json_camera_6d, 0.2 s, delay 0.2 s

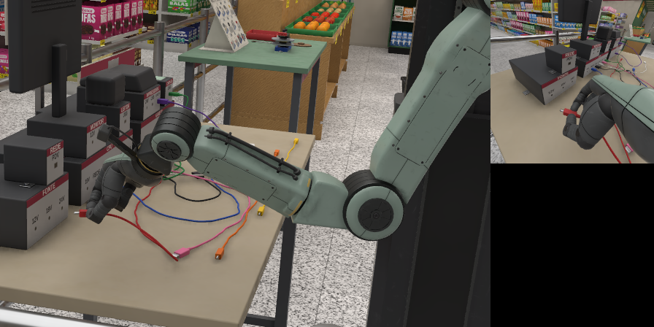R -278 97 1332, -54 83 15, -21 -30 93, 0, tips 24 42 129, 24 68 131, 8 54 76, -14 52 67. Base. Camera 574, 7 -96 -28
{"arm": {"position": [-0.278, 0.097, 1.332], "rotation": [-0.813, -0.475, -0.337, -0.209, -0.301, 0.930], "gripper": 0.000, "thumb": [0.024, 0.042, 0.129], "index": [0.024, 0.068, 0.131], "middle": [0.008, 0.054, 0.076], "ring": [-0.014, 0.052, 0.067]}, "base": [0.000, 0.000, 0.000]}

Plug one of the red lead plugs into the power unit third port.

{"arm": {"position": [-0.285, 0.095, 1.426], "rotation": [-0.830, -0.551, -0.088, 0.091, -0.290, 0.953], "gripper": 0.000, "thumb": [0.026, 0.062, 0.117], "index": [0.029, 0.048, 0.118], "middle": [0.008, 0.054, 0.076], "ring": [-0.014, 0.051, 0.067]}, "base": [0.000, 0.000, 0.000]}
